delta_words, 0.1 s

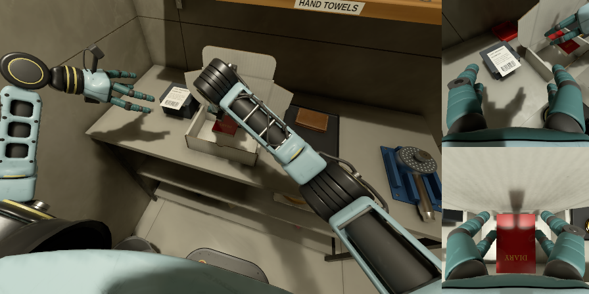R 31 392 425, 18 82 54, 95 0 -32, 80, tips 19 -48 131, 19 48 131, -19 41 132, -19 -40 132. L -237 325 431, 66 57 49, 59 0 -81, 112, tips 19 66 131, 19 -66 131, -19 -66 131, -19 66 131. Base. Head 16 54. Camera 505, 0 81 59, 100 0 0

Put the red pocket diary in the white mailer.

R right 3 down 25 near 1 tipaway 0 open 1t500500500i500500500m500485499r500514499 L right 0 B500500500
